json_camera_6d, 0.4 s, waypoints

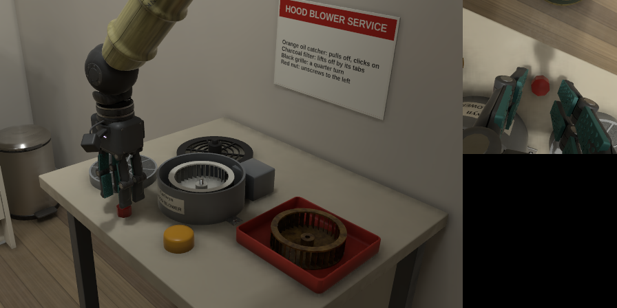R -202 66 946, -2 90 44, -75 -30 59, 42. Camera 532, 2 -90 -44
{"arm": {"position": [-0.202, 0.066, 0.946], "rotation": [-0.662, 0.314, -0.681, -0.749, -0.302, 0.589], "gripper": 0.042}}

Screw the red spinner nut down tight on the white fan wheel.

{"arm": {"position": [-0.202, 0.095, 0.961], "rotation": [-0.662, 0.316, -0.680, -0.749, -0.303, 0.588], "gripper": 0.042}}
